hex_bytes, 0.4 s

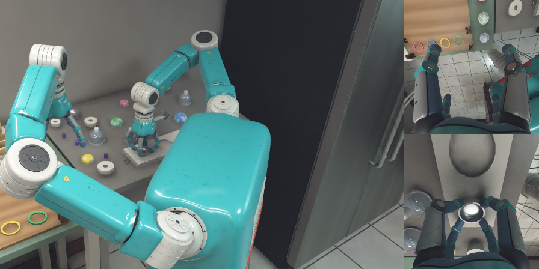R -109 990 1321, 0 100 -1, -13 -1 -99, 42, tips 0 -27 123, 28 0 123, 0 28 123, -28 0 123. L -301 723 986, 0 100 0, 26 0 96, 126, tips 0 73 123, 73 0 123, 0 -73 123, -73 0 123. Base. Camera 1023, 5 57 82, 100 -10 0

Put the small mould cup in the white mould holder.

8018087E3800800800A0B80074A8348DB8008438008F7849713800849800800800800800800000800800800800800800800800800800800800800800800
